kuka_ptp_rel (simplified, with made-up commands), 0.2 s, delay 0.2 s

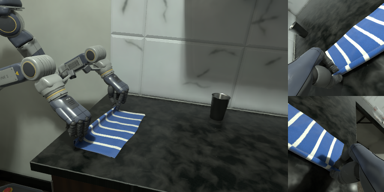R joints -73 47 67 96 -48 -74 3, 517 -41 863, 0 0 -100, 99 -15 0, 0, tips 15 37 125, 17 50 125, 6 45 63, -10 43 56, -22 42 51. L joints 36 34 -41 96 22 -83 4, 550 215 863, 0 0 -100, -99 15 0, 0, tips 15 -36 125, 17 -50 125, 6 -45 63, -10 -43 56, -22 -42 51. Torso joints 543. Camera 795 -523 1219, -17 92 -36, 98 21 7

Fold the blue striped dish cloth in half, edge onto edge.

R: PTP_REL {A1 -1.22, A2 -0.62, A3 0.28, A4 1.14, A5 0.07, A6 -0.48, A7 0.35}
R: GRIP(29.3)
R: SET_thumb({thumb_x -0.9, thumb_y -19.6, thumb_z 0.7})
R: SET_index({index_x -1.2, index_y 20.8, index_z 0.2})
R: SET_middle({middle_x 0.0, middle_y -1.7, middle_z 4.2})
R: SET_ring({ring_x 0.1, ring_y -1.6, ring_z 6.0})
R: SET_little({little_x 0.1, little_y -0.2, little_z 5.2})
L: PTP_REL {A1 0.62, A2 -0.86, A3 -0.09, A4 1.27, A5 -0.22, A6 -0.53, A7 -0.29}
L: GRIP(29.4)
L: SET_thumb({thumb_x -0.4, thumb_y 19.8, thumb_z 0.2})
L: SET_index({index_x -1.9, index_y -22.6, index_z 0.3})
L: SET_middle({middle_x 0.0, middle_y 1.8, middle_z 5.7})
L: SET_ring({ring_x 0.1, ring_y 0.0, ring_z 5.7})
L: SET_little({little_x 0.4, little_y 0.2, little_z 5.2})
